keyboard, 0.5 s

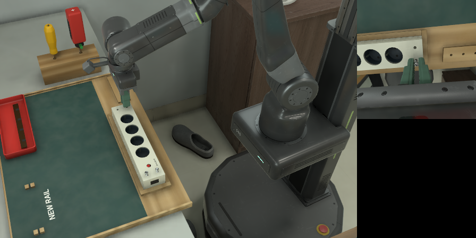R -150 831 900, 0 100 0, -38 0 92, 8. Camera 910, 0 71 71, 100 0 0

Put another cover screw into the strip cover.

> d1 f7 x8
